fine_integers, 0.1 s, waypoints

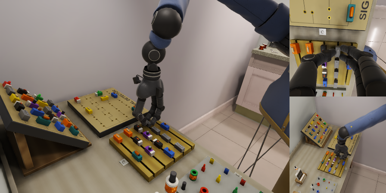R 678 48 831, 0 1 -100, -69 -72 -1, 9, tips 0 -16 175, 15 15 177, -15 15 178. Base. Camera 666 664 1261, 4 -88 -47, -99 -8 7
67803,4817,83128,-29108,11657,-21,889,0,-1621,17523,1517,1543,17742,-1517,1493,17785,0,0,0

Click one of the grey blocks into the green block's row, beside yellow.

67784,4868,85747,-29163,11541,-31,0,0,2121,15223,1517,-1430,16280,-1517,-1707,16085,3,0,1
